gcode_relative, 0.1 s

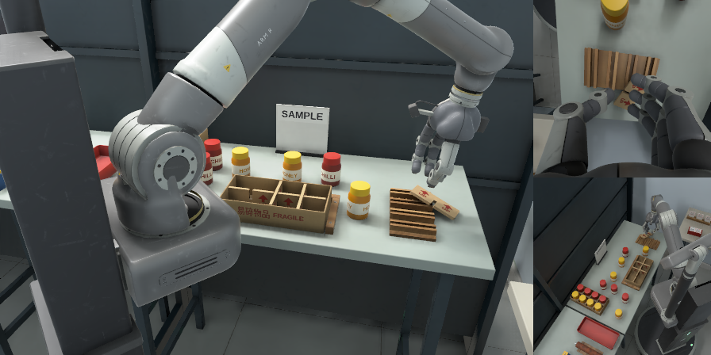R 666 -72 120, -10 15 -98, 68 73 4, 24, tips 0 -25 176, 30 23 178, 0 22 178, -30 22 178. Camera -133 -603 591, 48 74 -48, 83 -55 -1

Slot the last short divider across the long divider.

G91 G1 X17.2 Y-13.2 Z-6.3 A0.4 B0.6 C-6.3 S23.9
